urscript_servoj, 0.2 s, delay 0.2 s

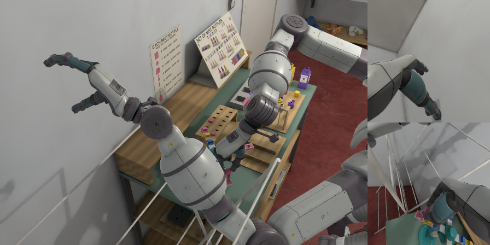R joints 134 -1 -97 104 71 -60 67, 528 364 272, -1 0 -100, 67 74 -1, 6, tips 22 39 153, 24 75 155, 9 56 79. L joints 84 56 -11 88 8 -29 34, 865 667 702, 91 37 -18, -20 0 -98, 119, tips 21 14 152, 30 -130 154, 6 -130 154. Torso joints 438. Camera 232 1080 1158, 42 -63 -65, -85 -53 -4
servoj([2.3352, -0.0190, -1.6978, 1.8192, 1.2318, -1.0545, 1.1740]) # right
rq_move(242) # right
set_thumb([0.022, 0.039, 0.153]) # right
set_index([0.024, 0.075, 0.155]) # right
set_middle([0.009, 0.056, 0.079]) # right
servoj([1.4656, 0.9847, -0.1836, 1.5388, 0.1326, -0.5025, 0.5859]) # left
rq_move(0) # left
set_thumb([0.021, 0.014, 0.152]) # left
set_index([0.030, -0.130, 0.154]) # left
set_middle([0.006, -0.130, 0.154]) # left
set_torso([0.438])

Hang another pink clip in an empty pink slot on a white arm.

servoj([2.2988, -0.0263, -1.7469, 1.8342, 1.1585, -1.0298, 1.2204]) # right
rq_move(255) # right
set_thumb([0.024, 0.049, 0.151]) # right
set_index([0.025, 0.066, 0.152]) # right
servoj([1.4697, 0.9866, -0.1846, 1.5397, 0.1355, -0.5040, 0.5851]) # left
set_torso([0.437])
